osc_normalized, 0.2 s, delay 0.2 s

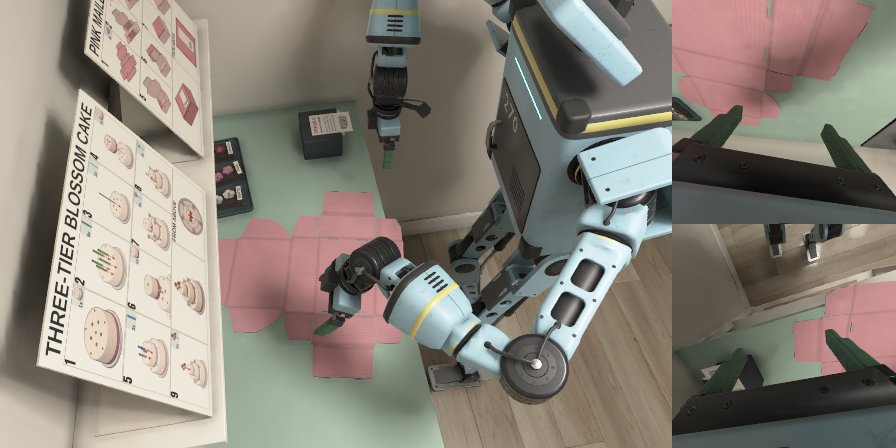R 335 -149 167, 0 0 -100, 0 100 0, 110. L 518 265 161, 46 -7 -89, 15 99 0, 110. Base. Camera 533 764 1184, -5 -56 -83, -100 9 0

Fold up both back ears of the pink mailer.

[0.000, 0.000, 0.000, 0.000, 0.000, 0.000, -1.00, 0.000, 0.000, 0.000, 0.000, 0.000, 0.000, -1.00, 0.094, 0.052, 0.004]
